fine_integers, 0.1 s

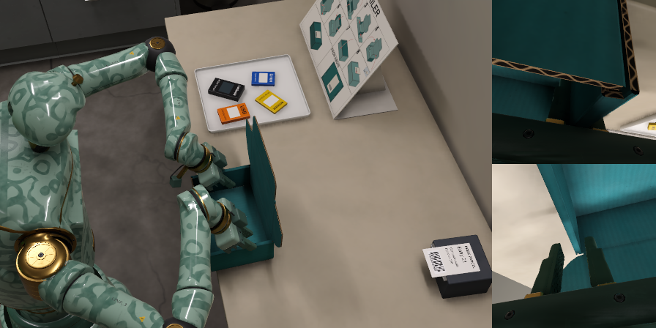R 536 -165 116, 53 2 -85, -3 100 1, 26. L 529 66 43, 53 2 -85, -3 100 1, 9. Base. Camera 386 -1005 1483, 11 61 -79, 98 -20 -2
53582,-16490,11625,-289,25831,264,2627,52926,6562,4327,-372,25834,237,911,0,0,0

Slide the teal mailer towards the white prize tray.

53624,-16449,11600,-289,25836,258,2627,52938,6577,4336,-403,25812,140,15,763,747,2
